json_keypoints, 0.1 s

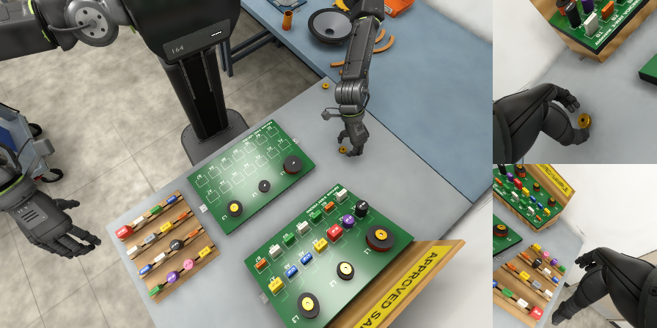R 454 -410 245, 0 0 -100, 99 14 0, 81, tips 13 -10 103, 18 89 104, 3 90 105, -11 90 102, -24 88 86. L 535 303 9, 0 0 -100, -100 -5 0, 38, tips 13 -14 104, 20 -65 105, 5 -65 105, -8 -34 55, -18 -33 50. Base. Camera 658 -136 702, -32 15 -94, 48 88 -2
{"right": {"points": [454.2, -409.8, 365.1, 404.6, -417.1, 245.0, 504.2, -402.7, 245.2], "thumb": [12.6, -10.4, 103.3], "index": [17.7, 89.0, 104.3], "middle": [3.3, 89.6, 105.3], "ring": [-10.5, 89.9, 102.2], "little": [-23.7, 87.9, 85.8]}, "left": {"points": [534.5, 303.0, 129.4, 505.9, 301.7, 9.3, 564.2, 304.4, 9.6], "thumb": [12.8, -13.9, 104.0], "index": [20.3, -64.9, 105.2], "middle": [5.3, -64.6, 104.8], "ring": [-8.1, -33.9, 55.1], "little": [-17.8, -32.8, 49.8]}, "base": [0.0, 0.0, 0.000]}

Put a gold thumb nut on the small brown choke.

{"right": {"points": [454.3, -409.7, 365.1, 404.6, -416.9, 245.1, 504.2, -402.5, 245.2], "thumb": [12.5, -10.3, 103.3]}, "left": {"points": [533.6, 301.6, 115.8, 509.0, 300.5, -4.3, 559.3, 302.8, -4.1], "thumb": [12.8, -17.7, 104.0], "index": [20.3, -60.3, 105.2], "middle": [5.2, -60.8, 104.9], "ring": [-8.2, -33.9, 55.0], "little": [-17.6, -32.8, 49.9]}}
